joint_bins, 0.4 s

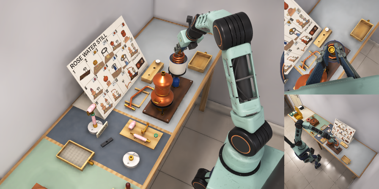R joints 20 24 -32 106 39 26 142, 459 -430 274, 41 -35 -85, -65 -76 0, 19. Torso joints 344. Base. Camera 81 645 1167, 33 -59 -74, -88 -47 -1

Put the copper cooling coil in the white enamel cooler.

131 130 132 131 133 123 123 18 128 128 128 128
